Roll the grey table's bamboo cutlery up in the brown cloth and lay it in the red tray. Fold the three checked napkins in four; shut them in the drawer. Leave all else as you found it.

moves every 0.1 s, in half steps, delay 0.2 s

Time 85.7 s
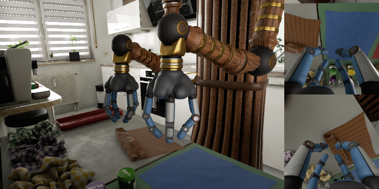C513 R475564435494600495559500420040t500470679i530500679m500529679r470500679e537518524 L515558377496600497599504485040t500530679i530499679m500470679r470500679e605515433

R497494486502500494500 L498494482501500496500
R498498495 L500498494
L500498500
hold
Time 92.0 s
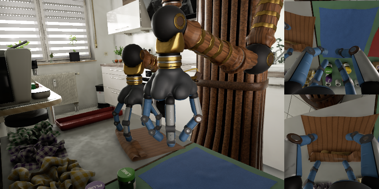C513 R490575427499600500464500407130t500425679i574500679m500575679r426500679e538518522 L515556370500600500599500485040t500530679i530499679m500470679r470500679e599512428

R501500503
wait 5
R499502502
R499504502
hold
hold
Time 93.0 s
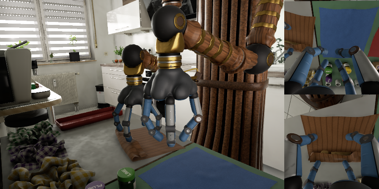C513 R490575427499600500464500407130t500425679i574500679m500575679r426500679e538518522 L515556370500600500599500485040t500530679i530499679m500470679r470500679e599512428

R501502503
hold
R500502504
hold
R499504502
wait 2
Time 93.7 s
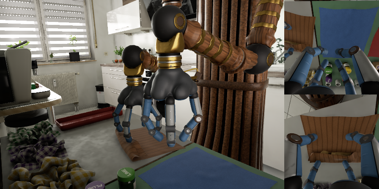C513 R490575427499600500464500407130t500425679i574500679m500575679r426500679e538518522 L515556370500600500599500485040t500530679i530499679m500470679r470500679e599512428

R501502503
hold
R500504504
hold
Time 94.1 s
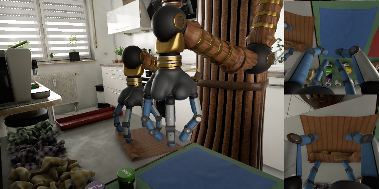C513 R490576427499600500464500407130t500425679i574500679m500575679r426500679e538518522 L515556370500600500599500485040t500530679i530499679m500470679r470500679e599512428

hold
R499502502
hold
R501502503
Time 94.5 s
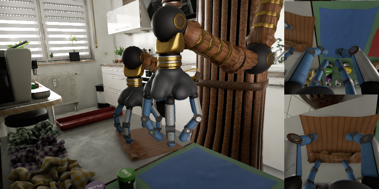C513 R490576427499600500464500407130t500425679i574500679m500575679r426500679e538518522 L515556370500600500599500485040t500530679i530499679m500470679r470500679e599512428

hold
hold
hold
R499502504
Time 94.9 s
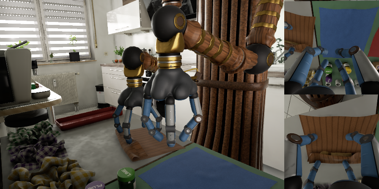C513 R490576427499600500464500407130t500425679i574500679m500575679r426500679e538518522 L515556370500600500599500485040t500530679i530499679m500470679r470500679e599512428

hold
R501504503
R501504503
hold
R504502506
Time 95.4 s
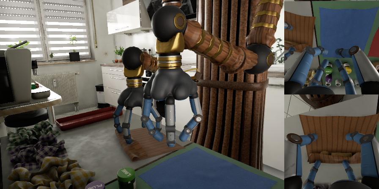C513 R490577427499600500464500407130t500425679i574500679m500575679r426500679e538518522 L515556370500600500599500485040t500530679i530499679m500470679r470500679e599512428

R506502507
R507502505
R507502505
R507500505
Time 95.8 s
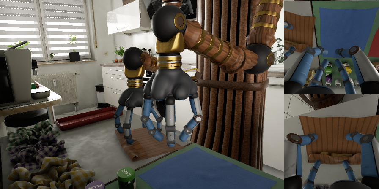C513 R491577428499600500463500407130t500425679i574500679m500575679r426500679e538518523 L515556370500600500599500485040t500530679i530499679m500470679r470500679e599512428

R507500505
R506502507
R506502507
R507502505
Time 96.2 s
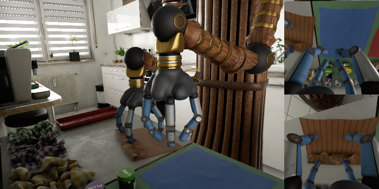C513 R492577428499600500464500407130t500425679i574500679m500575679r426500679e538518524 L515556370500600500599500485040t500530679i530499679m500470679r470500679e599512428

R507502505
R507500505
R507500505
R506502507
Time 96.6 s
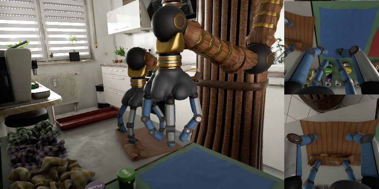C513 R494577429499600500464500407130t500425679i574500679m500575679r426500679e538518525 L515556370500600500599500485040t500530679i530499679m500470679r470500679e599512428

R506502507
R506502507
hold
R501500503
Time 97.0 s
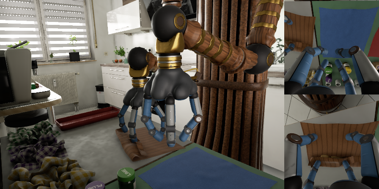C513 R495577429499600500464500407130t500425679i574500679m500575679r426500679e539519526 L515556370500600500599500485040t500530679i530499679m500470679r470500679e599512428

R501500503
hold
hold
hold
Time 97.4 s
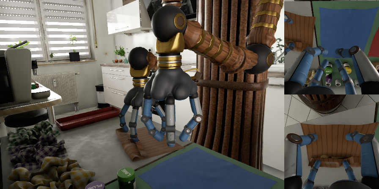C513 R496577430499600500464500407130t500425679i574500679m500575679r426500679e539519527 L515556370500600500599500485040t500530679i530499679m500470679r470500679e599512428

hold
R503502503
R505504504
hold
R505502504
R505502504
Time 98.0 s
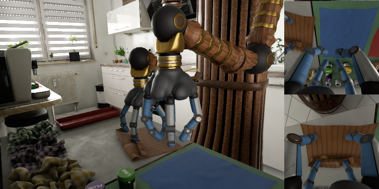C513 R496578430499600500464500407130t500425679i574500679m500575679r426500679e539519527 L515556370500600500599500485040t500530679i530499679m500470679r470500679e599512428

R504502506
R502504505
R503504503
R505502504
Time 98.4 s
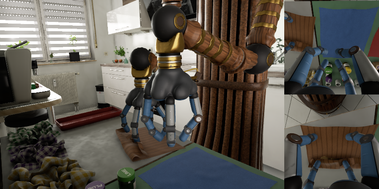C513 R497578430499600500464500407130t500425679i574500679m500575679r426500679e539519528 L515556370500600500599500485040t500530679i530499679m500470679r470500679e599512428

R505502504
R504504506
R506506507
R507506505
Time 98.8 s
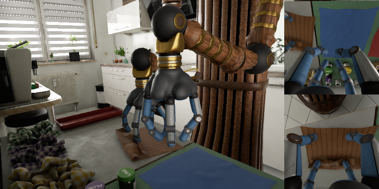C513 R498578431499600500463500407130t500425679i574500679m500575679r426500679e539519529 L515556370500600500599500485040t500530679i530499679m500470679r470500679e599512428

R505504504
R504506506
R507506505
R507506505m501500500
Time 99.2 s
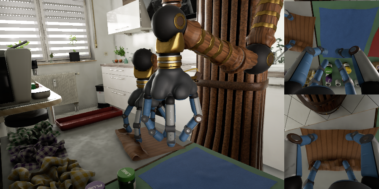C513 R499579431499600500464499407130t500425679i574500679m500575679r426500679e539519530 L515556370500600500599500485040t500530679i530499679m500470679r470500679e599512428

R505504504
R504504506
R507504505
R507504505
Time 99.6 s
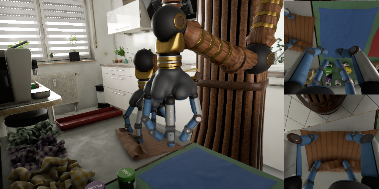C513 R500580432499600500463499407130t500425679i574500679m500575679r426500679e539519531 L515556370500600500599500485040t500530679i530499679m500470679r470500679e599512428

R507502505
R506502507m499500500
R506502507
R507502505
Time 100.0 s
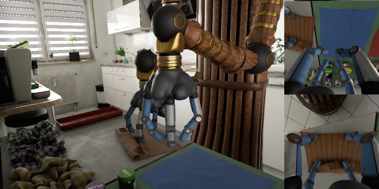C513 R502580432499600500464500407130t500425679i574500679m501575679r426500679e539519532 L515556370500600500599500485040t500530679i530499679m500470679r470500679e599512428

hold
hold
R500500504
hold
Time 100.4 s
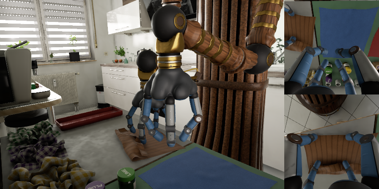C513 R503580433499600500464500407130t500425679i574500679m500575679r426500679e539519533 L515556370500600500599500485040t500530679i530499679m500470679r470500679e599512428

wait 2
R499496502
R501490503
R500484504
R500480504
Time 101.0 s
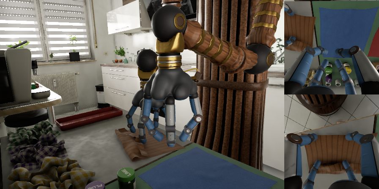C513 R503579433499600500464500407130t500425679i574500679m500575679r426500679e539519533 L515556370500600500599500485040t500530679i530499679m500470679r470500679e599512428

R499476504
R497476501
R491478501
R486478503
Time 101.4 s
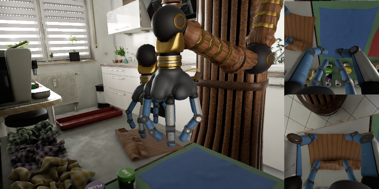C513 R503574433499600500464500407130t500425679i574500679m500575679r426500679e539519532 L515556370500600500599500485040t500530679i530499679m500470679r470500679e599512428

R480478501
R474482500
R472486500
R474488500
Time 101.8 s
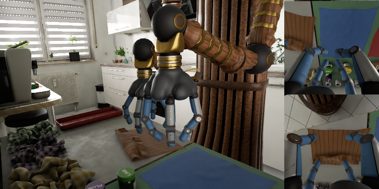C513 R499569433500600500464500407130t500425679i574500679m500575679r426500679e539519530 L515556370500600500599500485040t500530679i530499679m500470679r470500679e599512428

R478492502
R484496502
hold
hold
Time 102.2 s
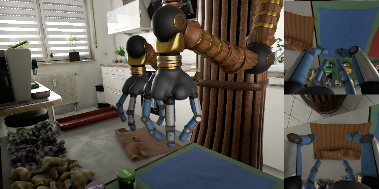C513 R494567432500600500464500407130t500425679i574500679m500575679r426500679e539519527 L515556370500600500599500485040t500530679i530499679m500470679r470500679e599512428

hold
Rt500498500i504500500m500502500r496500500
Rt500490502i523500500m500510502r483500500
Rt500478502i543500495m500523502r457500496
Rt500475501i552500487m500529500r450500490
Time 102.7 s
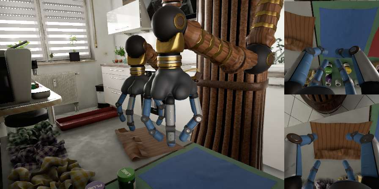C513 R493567432499600500464500407137t500422680i581500680m500578680r420500679e538519526 L515556370500600500599500485040t500530679i530499679m500470679r470500679e599512428

Rt500478498i542500483m500524498r458500485
Rt500487498i527500484r475500486
Rt500493498i516500489r485500490
Rr490500493
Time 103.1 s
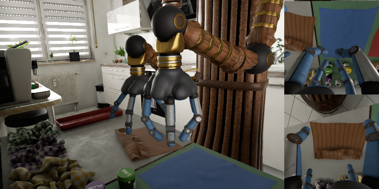C513 R493567432499600500464500407196t500393680i637500665m500608680r367500667e539519526 L515556370500600500599500485040t500530679i530499679m500470679r470500679e599512428

Ri504500496r493500495
Ri501500499r495500496 Lt500504502i506501502m500496502r494500502
Lt500523506i526501507m500477506r467500508
Lt500547507i572500503m500449507r422500501
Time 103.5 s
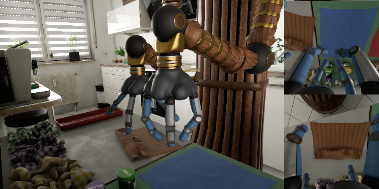C513 R493567432499600500464500407196t500390679i645500658m500610679r356500659e539519526 L515556370500600500599500485040t500530679i530500679m500470679r470500679e599512428

Lt500561502i595500485m500434500r402500482
Lt500550495i585500472m500443493r428500478
Lt500533492m500466492r464500481
Lt500518494r486500490
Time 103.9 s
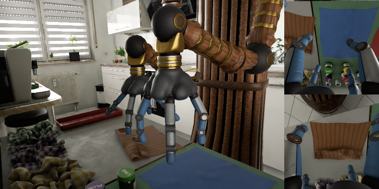C513 R493567432499600500464500407196t500390679i646500657m500610679r354500658e539519526 L515556370500600500599500485154t500587686i612500679m500413685r384500678e599512428

Li506500494r488500490
Lt500503499
Lt500499500i503500497r494500495
R499500504t500506500m500495499 Lt500489500i504500496m500506500
